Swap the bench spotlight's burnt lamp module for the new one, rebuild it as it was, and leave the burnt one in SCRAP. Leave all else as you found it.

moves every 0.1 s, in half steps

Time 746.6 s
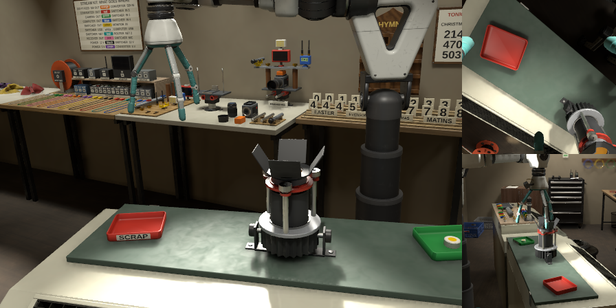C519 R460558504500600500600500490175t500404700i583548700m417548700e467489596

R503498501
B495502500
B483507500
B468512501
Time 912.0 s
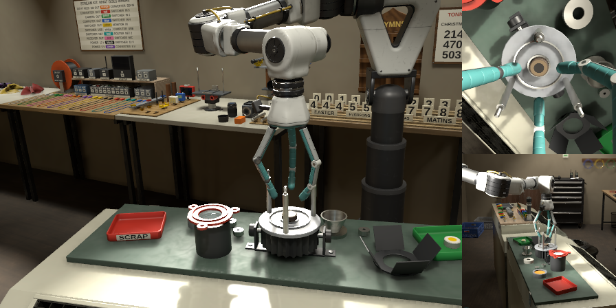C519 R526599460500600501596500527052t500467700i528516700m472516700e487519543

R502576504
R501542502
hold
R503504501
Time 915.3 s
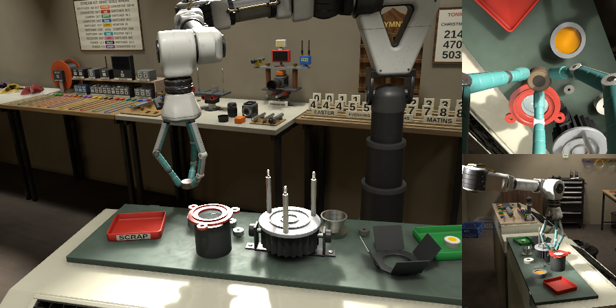C519 R468597480501600500596499528026t500480699i517510699m484510699e475508571

R378552544
R381554545
R387562544
R396566539
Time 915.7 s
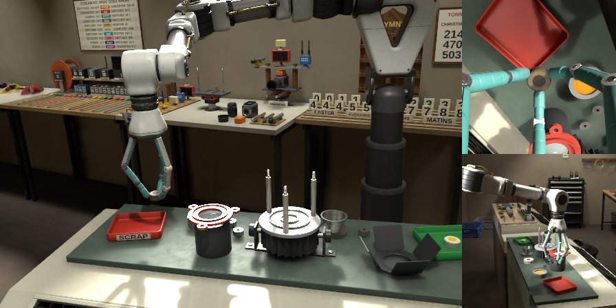C519 R448606487501600500596499528026t500480699i517510699m484510699e474510573

R422564529
R452552520e507520476
R479532512e506512481
R492514507
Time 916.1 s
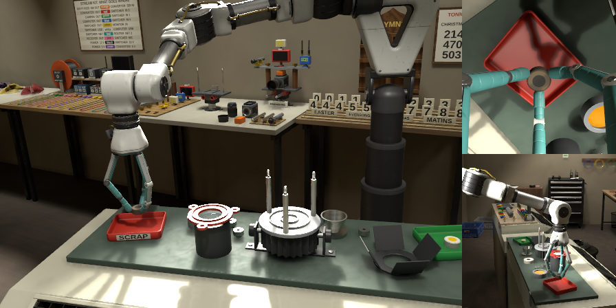C519 R437616491501600500596500528026t500480699i517510699m484510699e475513570

hold
hold
hold
R504516503
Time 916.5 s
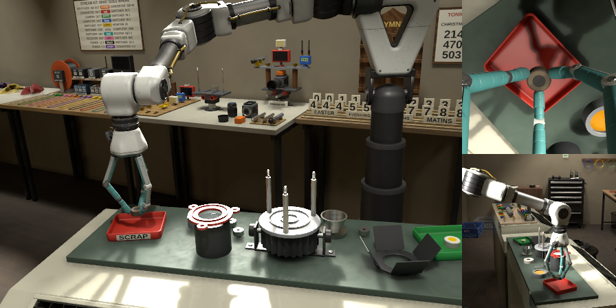C519 R436617491500600500596500528026t500480699i517510699m484510699e475513570

R504534503
R504548503
R504546500
R503536501
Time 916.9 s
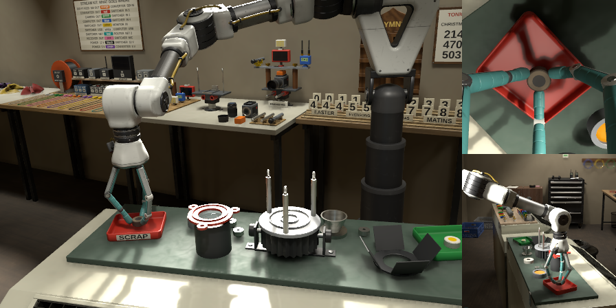C519 R436625491500600500596500528026t500480699i517510699m484510699e476516568

R504522503
R504510503i484489494m517491493
hold
hold
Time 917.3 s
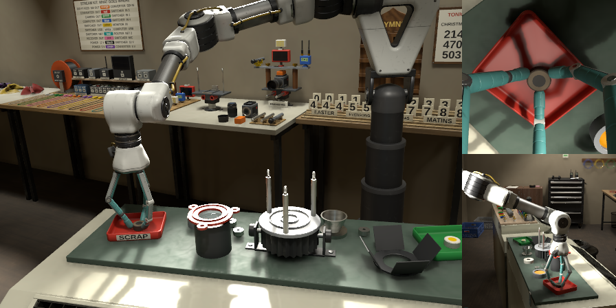C519 R436627491500600500596500528026t500480699i518510699m484510699e477517567

Rt500509498i487492496m512493496
Rt500503499i496497499m504498499
Rt500499500i500501500m499500500
Rt500499500i501501500m499500500
Rt500498500i501501500m499501500
R504494503t500498500i502501500m498501500
R504476503t500494500i505503500m494504500
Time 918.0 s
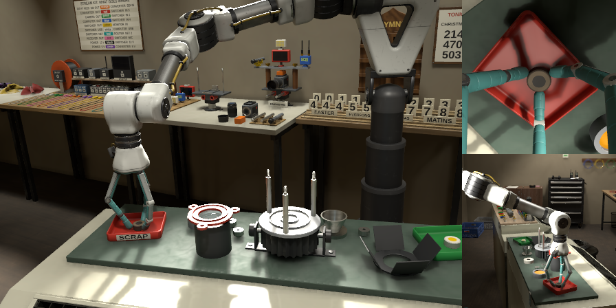C519 R436627491500600500596500528032t500477699i520511699m482511699e477517567

R504452503t500491500i508505500m491505500
R501414502m492504500
R503382501
R501360502
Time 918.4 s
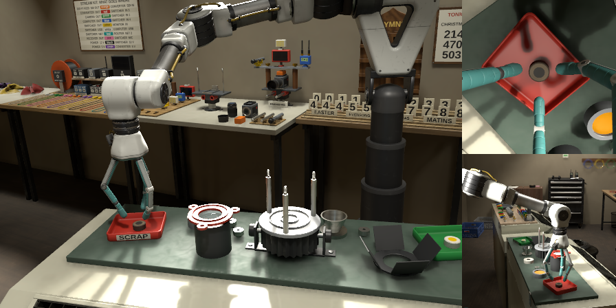C519 R436619491500600500596500528050t500469699i527516699m473516699e475513571

R505354502
R514354501
R530360497
R563384490
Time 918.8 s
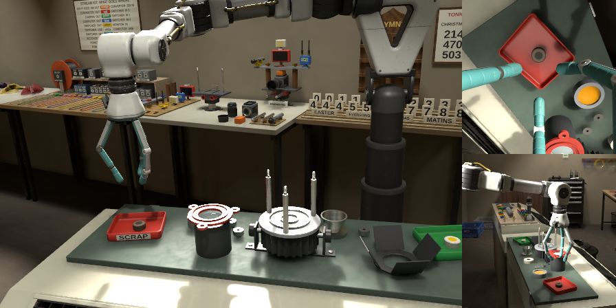C519 R438593491500600500596500528051t500468699i528516699m472516699e474506576

R599412485
R625446479t500499500
R638470477
R644488476e499498487
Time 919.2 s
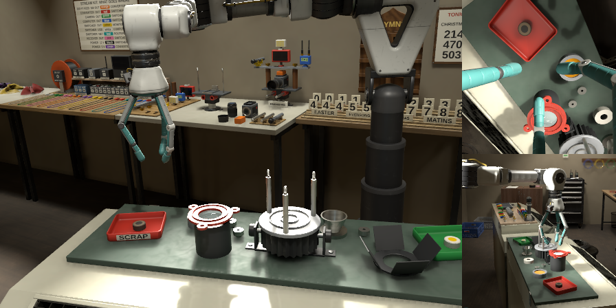C519 R455582487499600500596501528052t500468699i528516699m472516699e473504579

R646496475
R649498475
R649498475
R647500476
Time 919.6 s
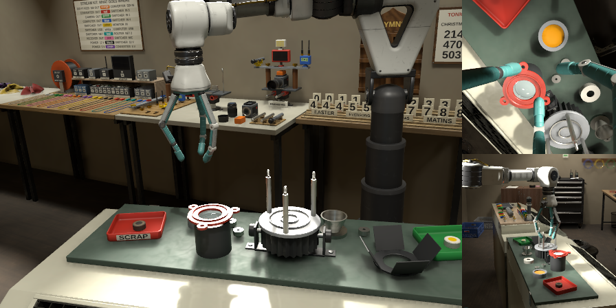C519 R479582483499600500596501528052t500467699i528516699m472516699e474504575

R646500475
R646500475
R646498475
R647498476e520520432
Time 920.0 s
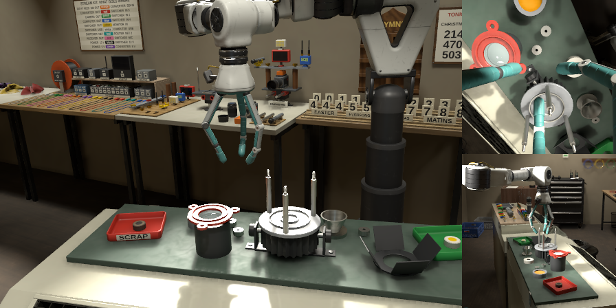C519 R499582479499600500596501528052t500467699i528516699m472516699e476508566

R646498475e525518425
R646498475e528520423
R646498475e534522417
R647500476e540522414
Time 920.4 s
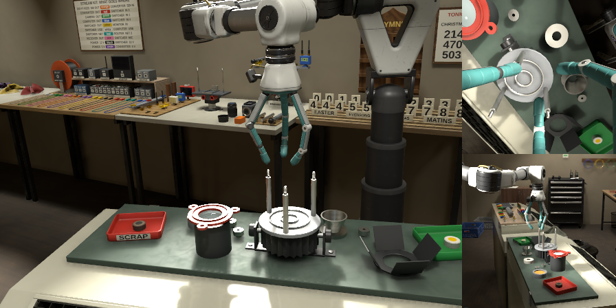C519 R526582474500600500596500528052t500467699i528516699m472516699e480511553

R647498476
R647498476
R646498475
R646500475
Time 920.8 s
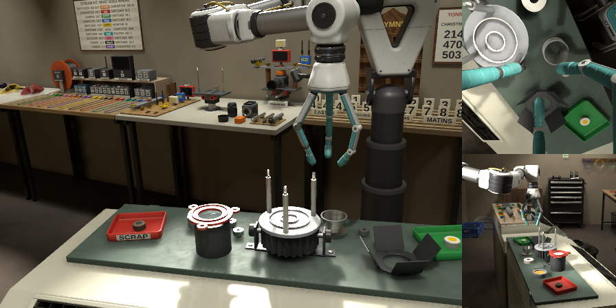C519 R550582469500600500596500528052t500467699i528516699m472516699e489515537

R646500475
R647498476
R646498475e585512414
R646498475e592510418
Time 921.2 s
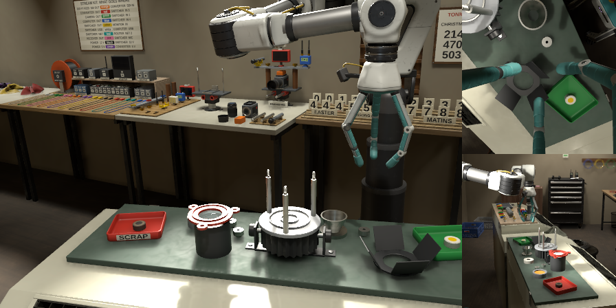C519 R574583465500600500596500528052t500467699i528516699m472516699e503519521

R646500475e596508422
R645506477e602512428
R642514477
R634536479
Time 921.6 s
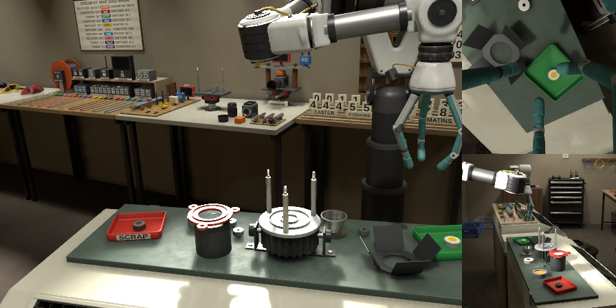C519 R597584460500600500596500528052t500467699i528516699m472516699e520520508

R617562481
R582594487
R545620496
R518634499
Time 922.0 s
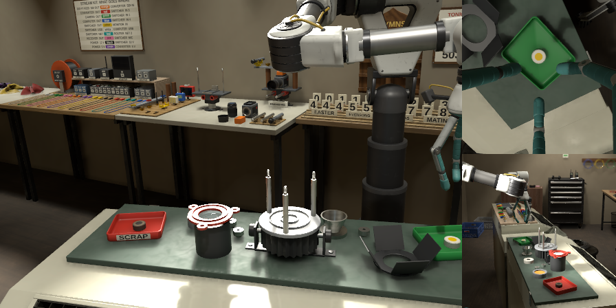C519 R613597457499600500596500527052t500467699i528516699m472516699e534527503

R505632502
R501594502
R502552504
hold
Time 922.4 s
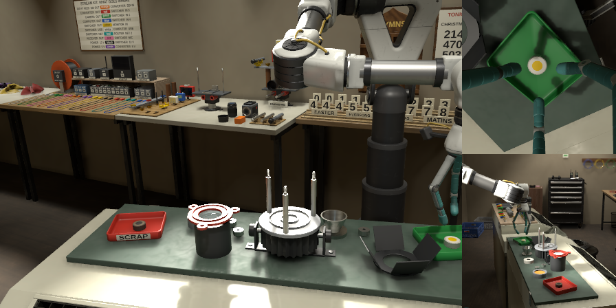C519 R613615457500600500596500528052t500467699i528516699m472516699e536536506

hold
hold
hold
R503516501
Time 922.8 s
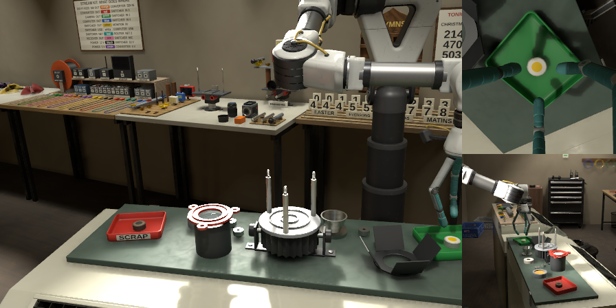C519 R613615457500600500596500528052t500467699i528516699m472516699e536536506

R503530501
R501532502
R501518502
hold
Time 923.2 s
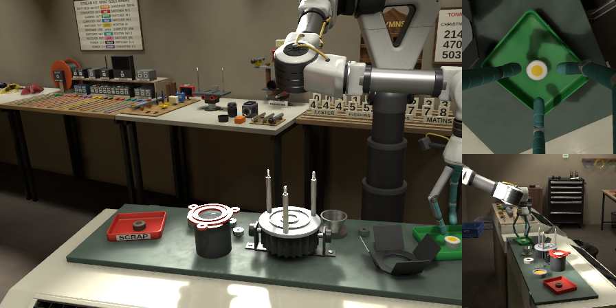C519 R613620457500600500596500528052t500467699i528516699m472516699e536538507

hold
hold
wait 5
R496514502e496500502
R492530502
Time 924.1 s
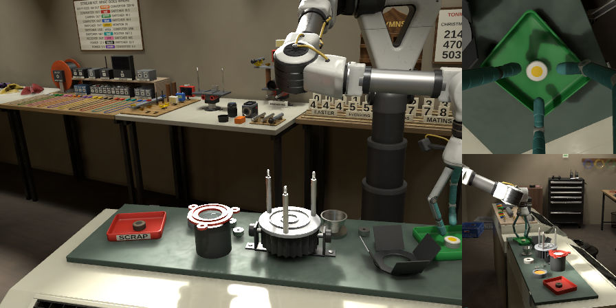C519 R613621457500600500596500528052t500467699i528516699m472516699e536538507

R492540502
R495536503
R501522502
hold
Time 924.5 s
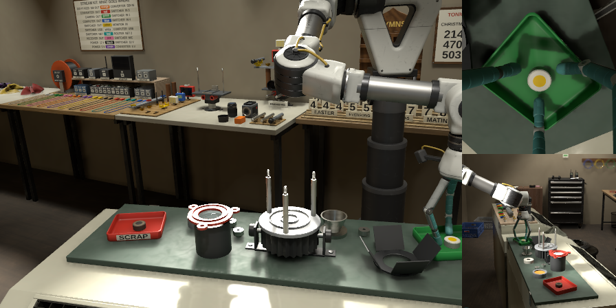C519 R612627457500600500596500528052t500467699i528516699m472516699e536540508

hold
R502500504
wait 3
Rt500501500i498499500m502499500
R501496502t500507500i493496500m507496500
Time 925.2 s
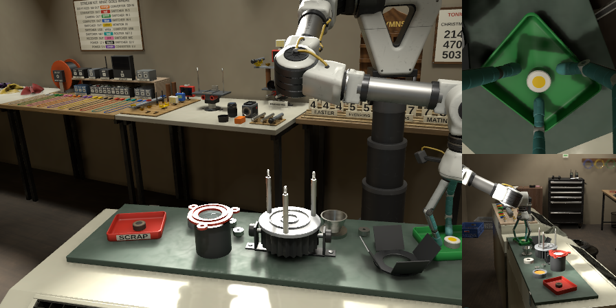C519 R612627458500600500596500528051t500468699i528516699m472516699e536541508

Rt500510500i490494500m510494500
Rt500510500i490494500m510494500
Rt500510500i496498500m504498500
R503496501t500503500i496498500m504498500
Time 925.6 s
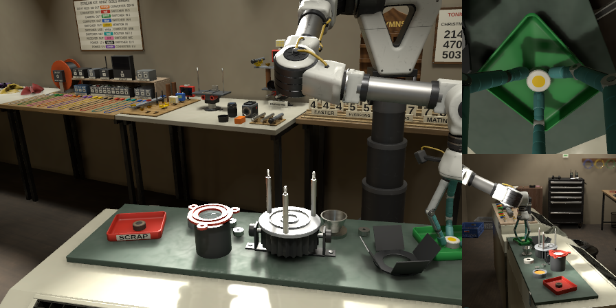C519 R612627458500600500596500528029t500480699i518511700m482511700e536541508

R503486501t500501500i495497499m504497499
R503468501t500505498i488492496m512492496
R503434501t500511496i483490493m517490493
R498402501t500513495m518491493
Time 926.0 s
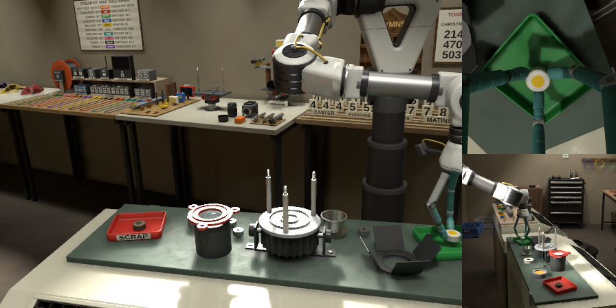C519 R612623458500600500596500528027t500479699i516509699m483509699e536539508

R482378501t500512496
R459374504
R427386504e430438509
R403404506m516490494
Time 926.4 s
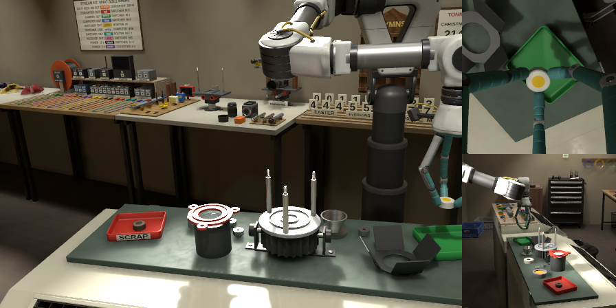C519 R604602458500600499596500528026t500480698i516509699m483510699e528530507

R382424505
R373436506
R367444507
R367448507
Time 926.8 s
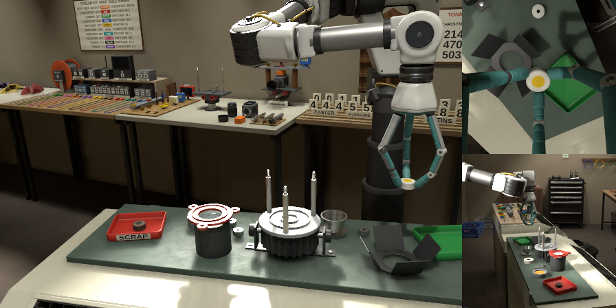C519 R583591458500600499596500528026t500480698i516509699m483510699e513523514

R367452507
R366452505
R366452505
R364450506e430460568
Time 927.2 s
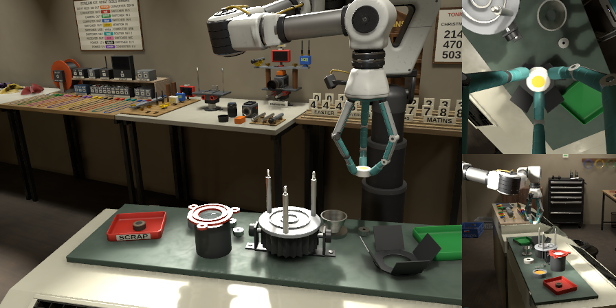C519 R560584459500600500596500528026t500480698i516509699m483510699e499518525

R365452508e438460566
R364456506
R364470506
R369494506
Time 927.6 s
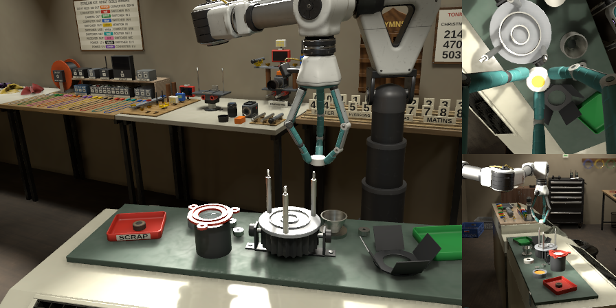C519 R538577460500600500596500528026t500480698i516509699m483510699e489512536

R396540507501500502500
R429584505
R467618502
R488628502
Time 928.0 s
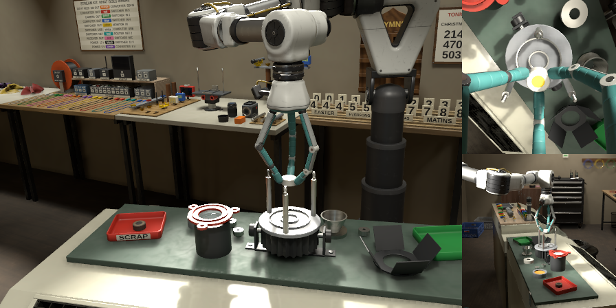C519 R525591460500600501596500528026t500480698i516509699m483510699e486515542

R499610503e505534504
R502582504
R504546503
R504520503
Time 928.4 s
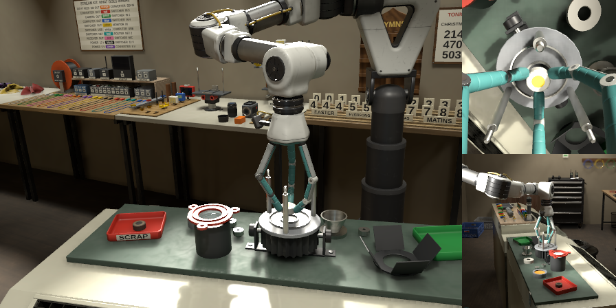C519 R525604460500600501596500528026t500480698i516509699m483510699e487520542

hold
hold
hold
R504508503
R505518504
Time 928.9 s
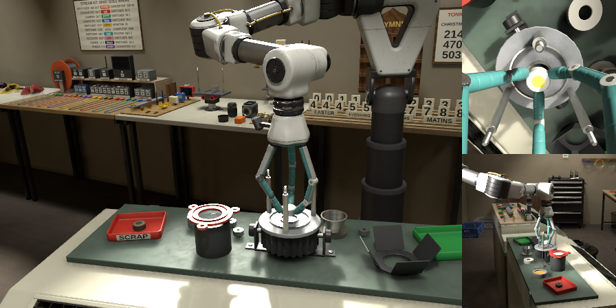C519 R525605460500600500596500528026t500480698i516509699m483510699e487520543

R505522504
R504520503
hold
hold
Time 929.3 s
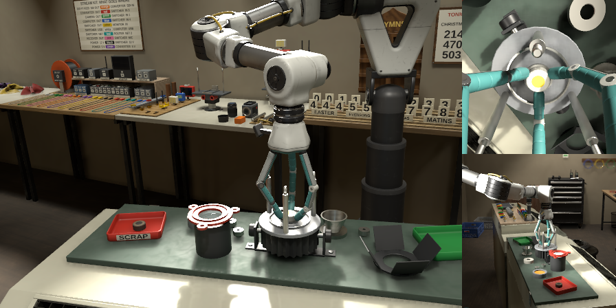C519 R526609460500600500596500528026t500479698i516509699m483510699e487521542

hold
Rt500506498i492496497m508495497
Rt500501500i500500501m500500501
Rt500499500i501500500m499501500
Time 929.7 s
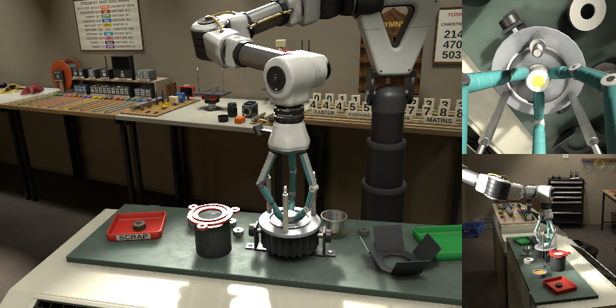C519 R526609460500600500596500528028t500479698i517510699m482510700e487522542

Rt500498500i501501500m499501500
Rt500498500i502501500m499501499
R502498504t500498500i503502501m498501500
R502480504t500491500i510506500m491505500
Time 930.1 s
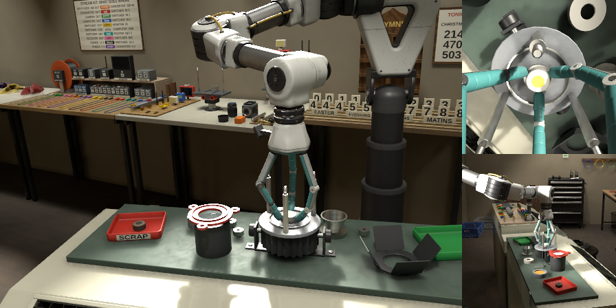C519 R526609460500600500596500528034t500476698i519511699m480512699e487522542

R502458504t500485501i517510501m486508501
R503420501t500483501i516510500m485509500
R503390501t500490501i510506500
R502368504i503502500
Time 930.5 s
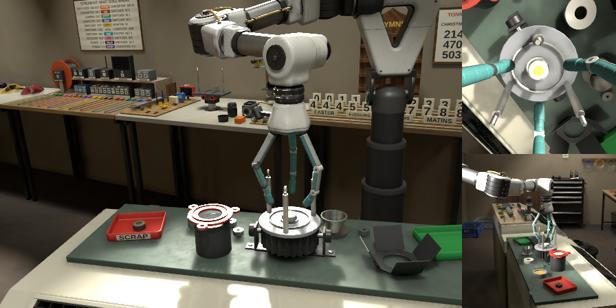C519 R526597460500600500596500528071t500458700i537521699m464521699e486518543

R500364509500498500500
R499372532500492500500
R499392560500482500500e470454546
R495434594502474499500e461460574
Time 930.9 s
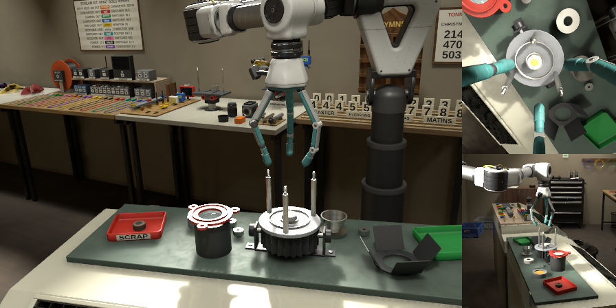C519 R525577466500600499594501533072t500458700i536521699m464521699e483511546

R493478616502466499500
R491526621502466499500
R494562610502470499500
R496594580
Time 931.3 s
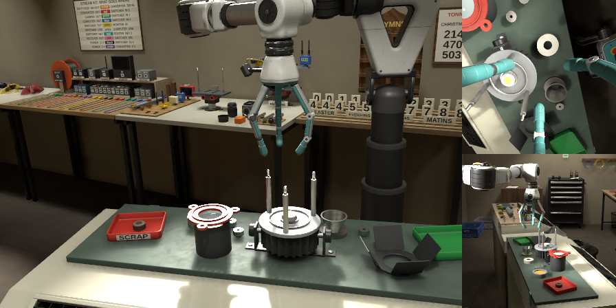C519 R523581484500600499587500550072t500458700i536521699m464521699e477508561

R499616548
R501630522
R503636510
R505634504
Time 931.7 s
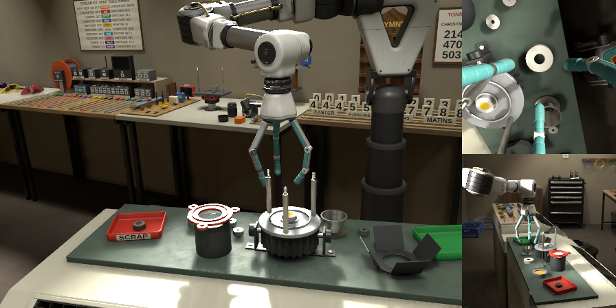C519 R523603488500600501586499551072t500458700i536521699m464521699e476513565

R504628503
R502606504
R501578502498498501500
R502544504
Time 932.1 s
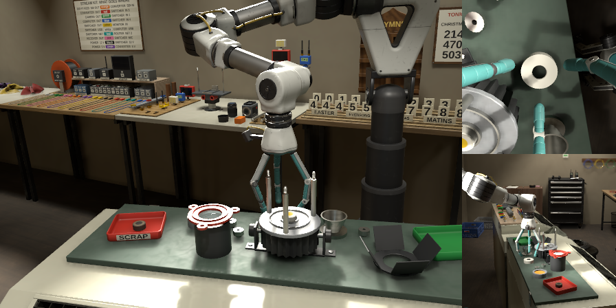C519 R523620488500600501586499552072t500458700i536521699m464521699e478519563

hold
hold
hold
hold
R503512501e501498497
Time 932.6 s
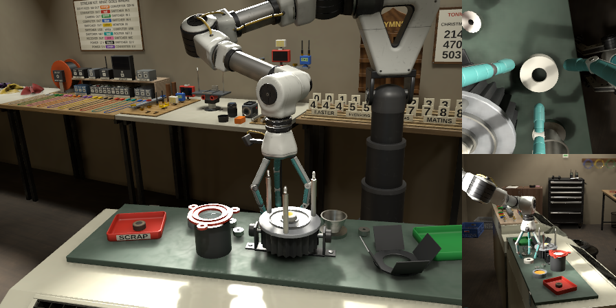C519 R523621489500600500585500552072t500458700i536521699m464521699e478520563

R504524500
R504532500
R503530501
R501520502
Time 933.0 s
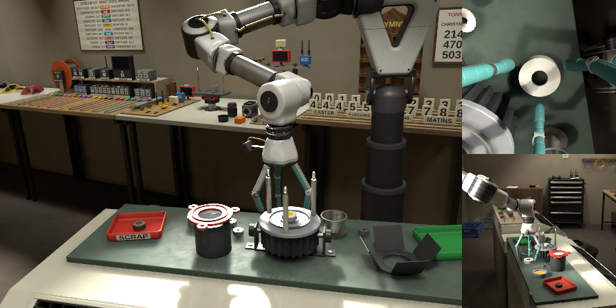C519 R524626488500600500585500552072t500458700i536521699m464521699e479522562

R502510504
hold
hold
hold
Rt500503500i498498500m502498500
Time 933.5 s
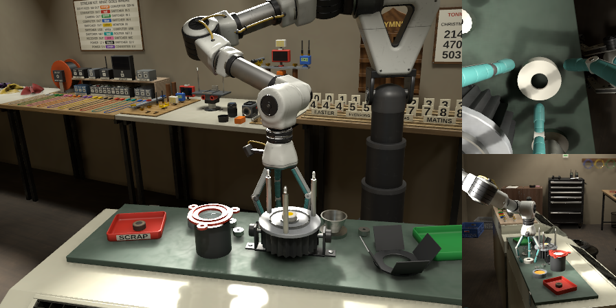C519 R524628488500600500585500552071t500458700i536521699m464521699e479522562

R502498504t500509500i493496500m507496500
Rt500512500i490494500m510494500
Rt500511500i490494500m510494500
Rt500504499i495497499m504497499
